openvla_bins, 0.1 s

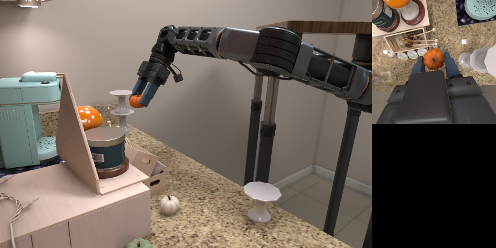R -146 -75 880, -45 89 -12, -66 -24 72, 50. Camera 420, 2 -95 -31

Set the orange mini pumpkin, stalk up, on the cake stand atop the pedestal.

118 115 137 129 136 130 114
